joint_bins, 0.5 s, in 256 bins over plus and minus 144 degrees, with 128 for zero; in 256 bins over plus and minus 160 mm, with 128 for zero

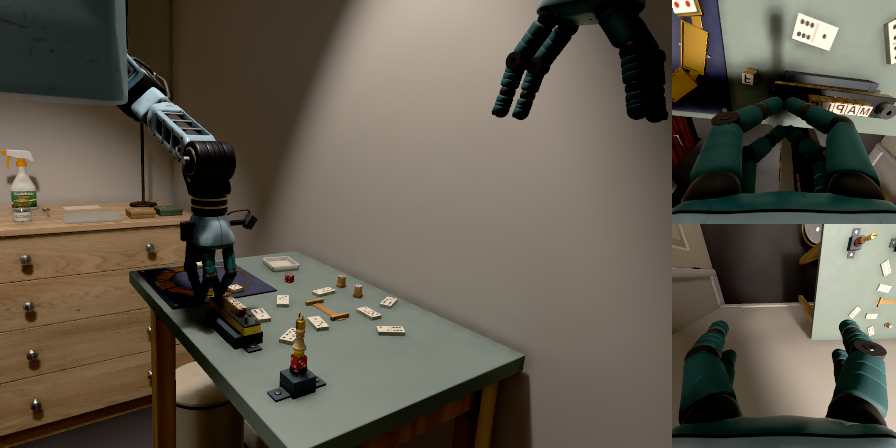R joints 102 69 -89 99 -84 102 120, 461 -359 382, 0 0 -100, 0 100 0, 112, tips 19 -66 131, 19 66 131, -19 66 131, -19 -66 131. L joints 58 47 -105 122 -132 72 2, 290 137 62, 1 0 -100, 12 -99 0, 1, tips 18 8 128, 19 -9 129, -19 -4 131, -19 6 130. Torso joints 822. Base. Camera 7 -599 343, 58 79 -20, 81 -58 6

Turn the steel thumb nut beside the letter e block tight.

128 128 128 128 128 128 128 255 128 128 128 128 128 128 128 128 128 128 128 128 136 128 120 128 130 124 90 0 128 125 126 128 132 124 128 131 124 128 124 124 127 128 128 128
